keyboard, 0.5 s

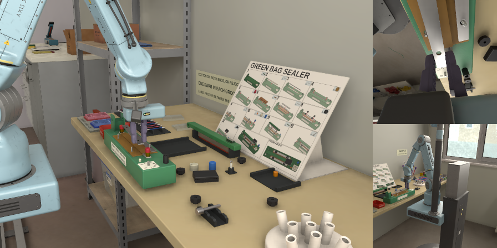R -133 314 943, 1 100 0, 92 -1 38, 15. Base. Camera 417, 0 28 96, 100 0 0

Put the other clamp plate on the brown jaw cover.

> a17 f11 w9 q4 x15
